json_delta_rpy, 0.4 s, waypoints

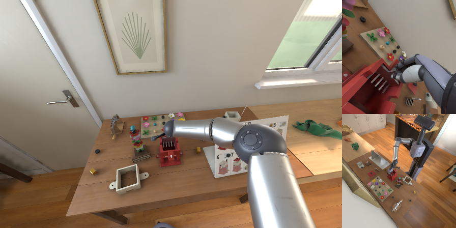R 512 198 152, 4 -3 -100, 87 50 2, 2, tips 14 33 105, 21 48 106, 6 47 106, -8 36 47. Base. Head 22 42. Camera 129 31 695, 69 27 -67, 37 -93 0

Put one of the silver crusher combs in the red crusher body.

{"arm": {"position": {"x": 0.0, "y": -0.2, "z": 0.2}, "grip": 0.16, "thumb": {"thumb_x": 0.0, "thumb_y": -7.6, "thumb_z": 0.2}, "index": {"index_x": 0.0, "index_y": 6.1, "index_z": 0.1}, "middle": {"middle_x": 0.8, "middle_y": 6.3, "middle_z": 0.1}, "ring": {"ring_x": 0.0, "ring_y": 0.0, "ring_z": 1.0}}}
